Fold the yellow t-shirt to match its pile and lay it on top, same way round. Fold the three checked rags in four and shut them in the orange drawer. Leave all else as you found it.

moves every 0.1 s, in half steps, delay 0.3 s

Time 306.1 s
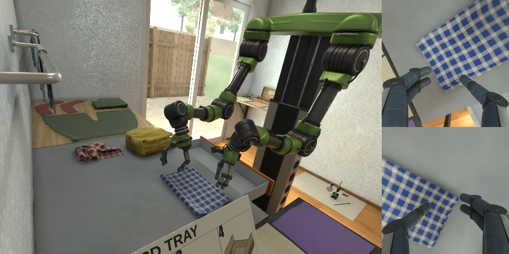C521 R491617439478597487409484538055t500464645i512535647m488535647e547567516 L539617424477595480491518598054t500537645i512465646m488465647e629579456

R517506473501538484500 L497506543515464495500
R517506473502536485500 L497508543514464497500
R517506473502536485500 L497508543514464497500
R517506473502538485500 L498508541514462497500
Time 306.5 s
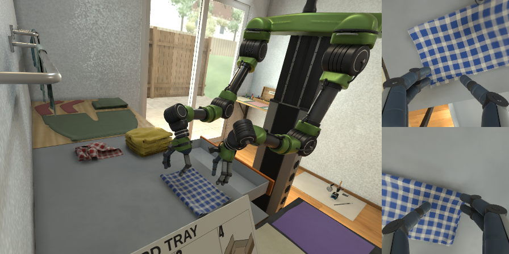C521 R494618435484599493418491557055t500464645i512535647m488535647e546565513 L538618431484598484469510595054t500537645i512465646m488465647e630580458

R518508476502538485500 L497506543517462496500
R518508476502536485500 L496508540517464496500
R520518475501526487500 L490520539512476496500
R523532474501514491500 L484534533
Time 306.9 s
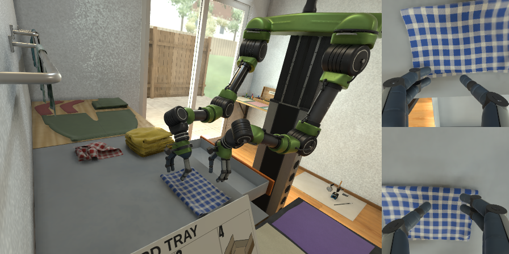C521 R496620430492600497432497573055t500464645i512535647m488535647e546563510 L538620438490599490450504586054t500537645i512465646m488465647e632580459

R526542474503504495500 L479542529
R525542475502500497500 L479542527501500498500
R519530481502500497500 L484530521
hold
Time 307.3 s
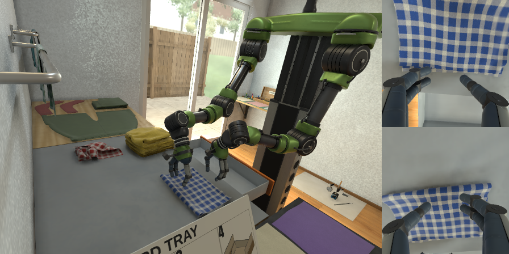C521 R500624426499600499441500581055t500464645i512535647m488535647e545561507 L535624444493600494441501581054t500537645i512465646m488465647e631580460

R504502498500500500500
hold
hold
hold
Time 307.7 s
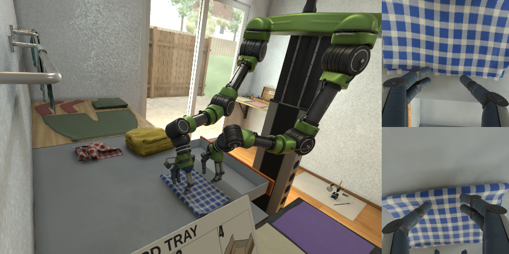C521 R502629423500600500441500581055t500464645i512535647m488535647e545559505 L533628446493600494441501581054t500537645i512465646m488465647e630580461

R502506501 L498506499
R502512501 L498512499502498501500
R500516500 L498518499
R500518500 L498518499
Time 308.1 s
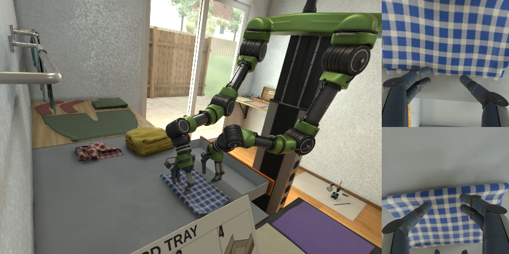C521 R502629423500600500441500581055t500464645i512535647m488535647e545559505 L533629446493600494441501581054t500537645i512465646m488465647e630580461

R502518501 L498520499
R502518501 L498518499
R502512501 L500512500
hold
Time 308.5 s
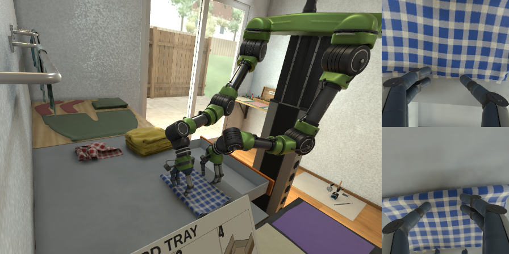C521 R502632423500600500441500581055t500464645i512535647m488535647e544558504 L533632446493600495440500580054t500537645i512465646m488465647e630580460

hold
hold
hold
L502500501
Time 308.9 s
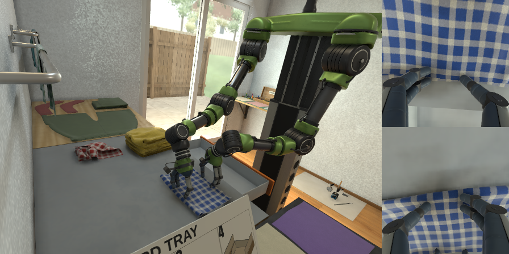C521 R502634423500600500441500581055t500464645i512535647m488535647e544558504 L532634446493600495440500580054t500537645i512465646m488465647e630580460

R502502501 L502502501
R502504501 L500504500
R502506501 L500506500
R502506501 L500506500
R502508501
R502506501
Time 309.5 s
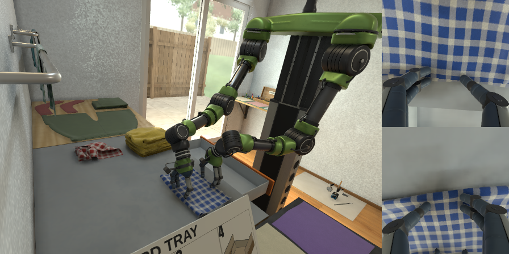C521 R502634423500600500441500581055t500464645i512535647m488535647e544558503 L532634446493600495440500580054t500537645i512465646m488465646e629580460

Lm500499501
hold
hold
R502504504
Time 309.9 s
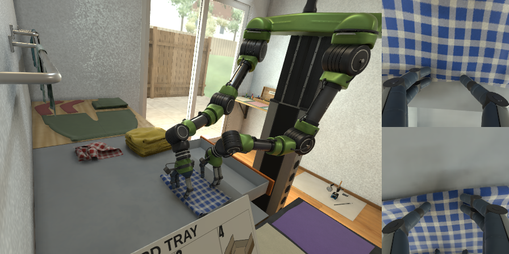C521 R502634423499600500441499581055t500464645i512536647m488536646e544557503 L532634446493600495440500580054t500536645i512465646m488465646e629580460

Rt500499500
hold
Rt500499501 L502506501
hold
R502504501
Rt500499500m500499501
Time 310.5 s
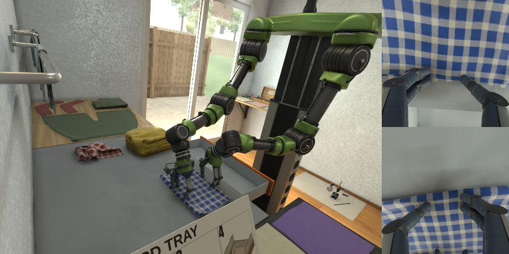C521 R502634423500600500441500581055t500464646i512536647m488536646e544558503 L532634446493600495440500580054t500537645i512465646m488465646e629580460

hold
Rt500504500i500496500m500496500 Lt500496500i500504500m500504501
R500504504t500505500i500495500m500495500 L501506503t500495500i500505500m500505500
R499504506t500505500i500495500m500495500 L500506504
R497504508t500505500i500495500m500495500 L499506506t500495500i500505500m500505500
R499506509t500506500i500495500m500495500 L497506508t500495500i500505500m500505500
R499506509i500495500m500495500 L497504508t500495500i500505500
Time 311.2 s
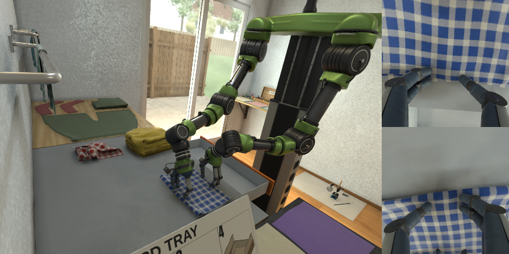C521 R502634423500600500441500581049t500467646i512532647m488533647e543557503 L532634446493600495440500580048t500533645i512468646m488467646e629580460

R498504511t500506500i500495500m500495500 L497506508t500495500i500505500m500505500
R498506511t500506500i500495500m500495500 L499506506t500495500i500505500
R498506511t500506500i500495500m500495500 L499506506t500495500i500505500m500504500
R499506509t500506500i500495500m500495500 L499506506t500495500i500505500m500504500
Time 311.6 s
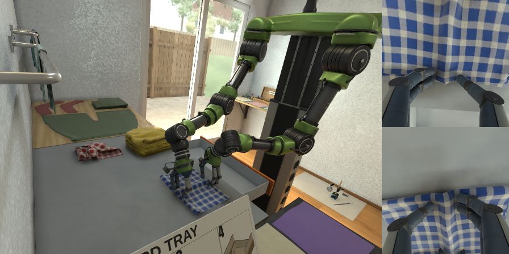C521 R501634424500600500441500581039t500472646i512528647m488528647e544558504 L531634447493600495440500580039t500528645i512474646m488470646e629579460

R499506509t500506500i500495500m500495500 L499506506t500496500i500505500m500504500
R499506509t500506500i500495500m500495500 L499506506t500496500i500505500m500504500
R498506511t500505500i500495500m500495500 L499506506t500496500i500505500m500504500
R498506511t500505500i500495500m500496500 L497506508t500496500i500505500
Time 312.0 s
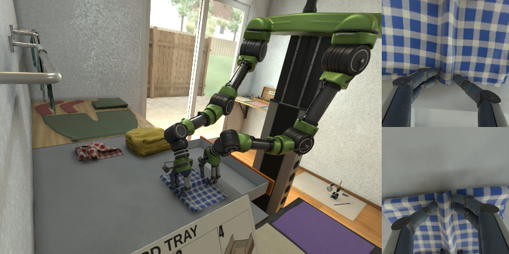C521 R500634425500600500441500581027t500479646i512522646m488522646e543558505 L531634448493600495440500580029t500523645i512479646m488474646e628579460

R498504511t500505500i500495500m500496500 Lt500496500i500505500m500503500
R499506509t500505500i500496500m500496500 L499506509t500496501i500505500m500503501
R499506509t500505500i500496500m500496500 L500504507t500497501i500505500m500503501
R498506511t500505500i500496500m500496500 L499506509t500496501i500505500m500503501
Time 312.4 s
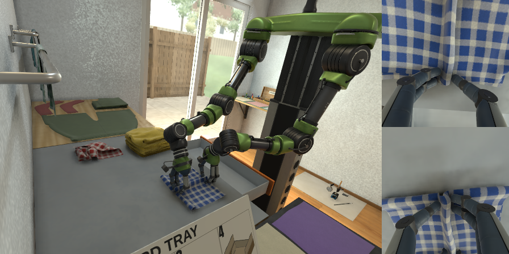C521 R500634426500600500441500581016t500484645i512517646m488517646e543559505 L530634449493600495440500580020t500518645i512485647m488477646e628579461

R498506511t500505500i500495500m500496500 L499506506t500495500i500505500m500504500
R496506510t500501500m500496500 L497506508t500495500i500506500m500505500
R496506510t500499500i500496501m500496501 L499506506t500495500i500507499
Ri500496501m500496501 Lt500501500i500503499m500504500
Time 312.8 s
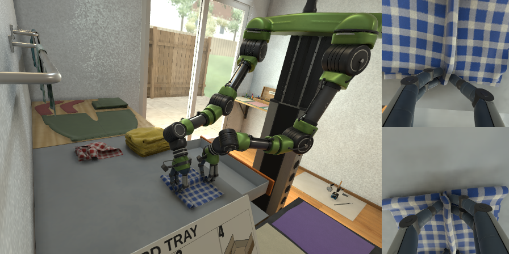C521 R499634427500600500441500581007t500489646i512513646m488513646e543559506 L529634450492600495440500580012t500514646i512488647m488481646e627579461

Ri500496500m500496500 L501506503t500501500m500505500
Ri500495500m500495500 Lm500505500
Ri500495500m500495500 Lm500505500
Ri500495500m500495500 Lm500505500
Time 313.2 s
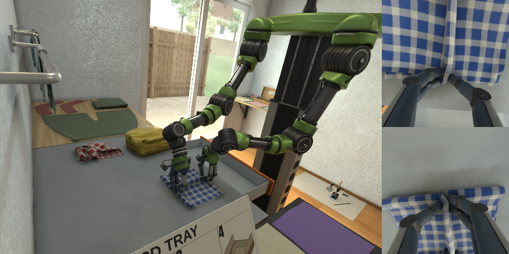C521 R498634428500600500441500581004t500488646i512508647m488509647e543559506 L529634450493600495440500580009t500513646i512488648m488485647e627579461

Ri500495500m500494500 Lm500505500
R503506502i500494499m500494499 Lm500505500
Rt500513494i500491495m500490495 Lm500505500
Rt500526487i500482490m500482490 Lm500505500
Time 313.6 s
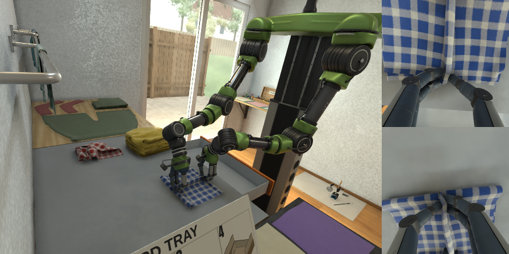C521 R498634428500600500441500581002t500486646i512505647m488506647e543559506 L529634450493600495440500580008t500513646i512488648m488489647e627579461

Rt500534479i500476485m500475485 Lm500505500
Lm500506500
Rt500531481 L503506502m500506500
Lm500506500
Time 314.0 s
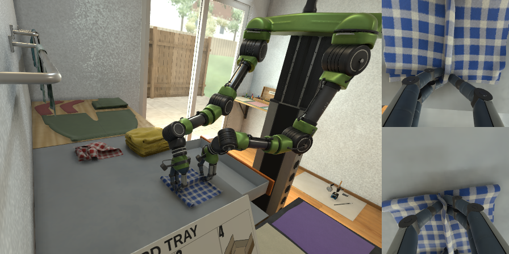C521 R498634428500600500441500581000t500488645i512504646m488504647e543559506 L529634450493600495440500580006t500514646i512489647m488493647e627579461

Lt500486494i500512495m500509495
Lt500475487i500521490m500518490
Lt500468480i500526486m500523485
Lt500471482
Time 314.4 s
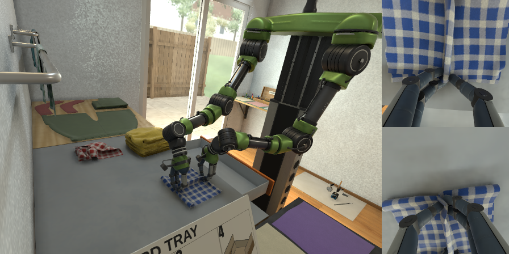C521 R499634428500600500441500581000t500489644i512503646m488504647e543559506 L529634450493600495440500580003t500514646i512490647m488497647e627579461

hold
Lm500522487
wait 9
R504492505 L502492501
R506480506498500499500 L502478501
R505466508497500501500 L502464501500502500500
R503458507496500502500 L501458503499502502500
